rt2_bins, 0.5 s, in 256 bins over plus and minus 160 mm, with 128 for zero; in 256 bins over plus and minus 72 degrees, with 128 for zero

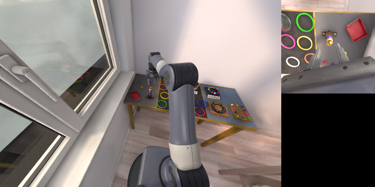R 608 205 199, -1 -1 -100, -30 95 -1, 40. Camera 18 171 733, 64 14 -75, 22 -98 0

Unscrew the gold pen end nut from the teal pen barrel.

0 129 129 123 128 128 49 162
